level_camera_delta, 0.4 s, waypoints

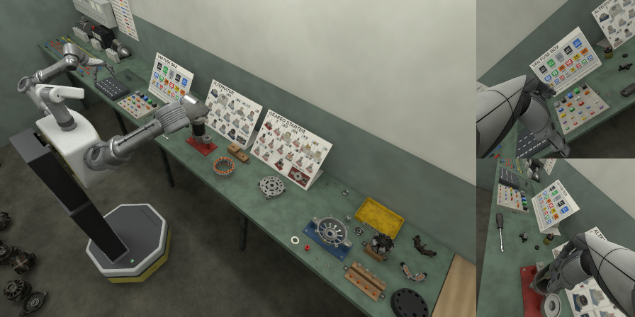R -255 1023 1177, 0 100 0, -10 0 99, 0, tips 18 40 121, 19 62 123, 7 49 68, -11 46 61. L -824 948 1482, 0 100 0, -68 0 -73, 104, tips 9 10 133, 25 -112 135, 6 -113 135, -11 -113 131. Base. Camera 1254, 1 76 66, 100 -2 0

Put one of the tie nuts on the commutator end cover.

R500501501500508500500t500499499i500500500m500500500r500500500 L500501501500500500500 B500500500
